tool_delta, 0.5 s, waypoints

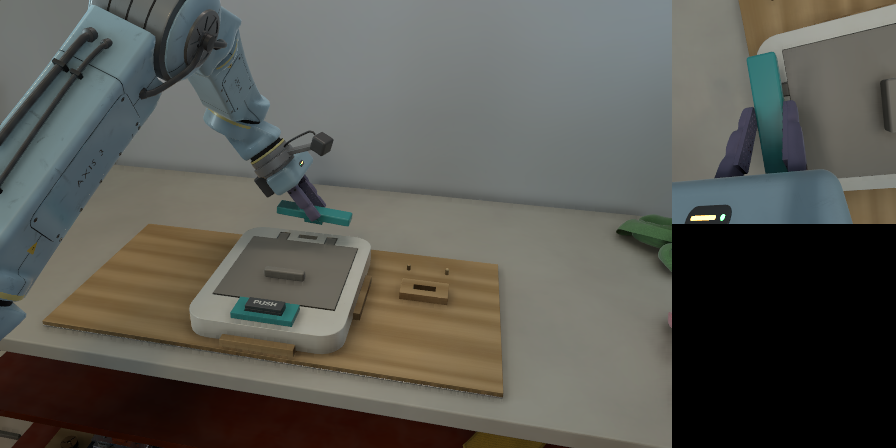R -33 412 832, 59 80 -13, -22 0 -98, 27. Base. Camera 507, 0 46 89, 100 -1 0

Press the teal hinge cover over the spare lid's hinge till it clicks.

R477501511500499500474 B500500500
